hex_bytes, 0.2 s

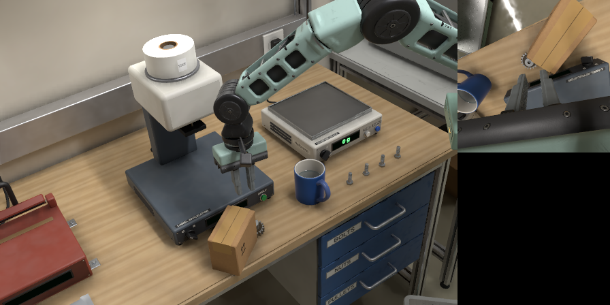R -41 788 903, 2 100 -5, -92 0 -39, 21. Camera 950, -6 60 79, 100 10 0

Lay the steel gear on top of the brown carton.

7CD7BE8467EF8489AFC37
